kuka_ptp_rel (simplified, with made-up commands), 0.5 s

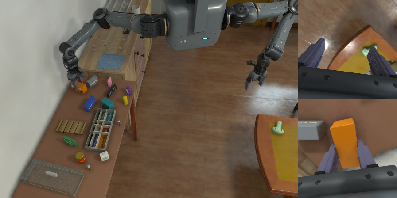R joints 99 139 -119 78 -66 -2 159, -83 -723 728, 0 0 -100, 79 -62 0, 42. L joints 66 97 -109 136 -56 -27 129, 187 399 746, 0 0 -100, -14 99 0, 94. Torso joints 581. Base. Camera 1256 -470 1974, -66 11 -74, 19 98 -2

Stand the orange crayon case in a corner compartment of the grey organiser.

R: PTP_REL {A1 -11.94, A2 0.54, A3 9.74, A4 11.08, A5 -2.50, A6 4.58, A7 -1.61}
R: GRIP(38.4)
L: PTP_REL {A1 -0.25, A2 -0.08, A3 0.23, A4 -0.19, A5 0.12, A6 0.04, A7 -0.12}
SET_torso({t1 0.9})
